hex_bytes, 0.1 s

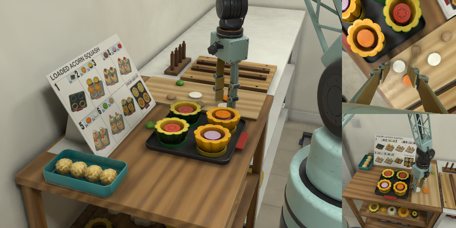R 196 662 1339, 0 100 0, -46 0 89, 65. Base. Camera 713, 0 48 88, 100 0 0

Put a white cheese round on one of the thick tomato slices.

800800820800800800A0D800800800
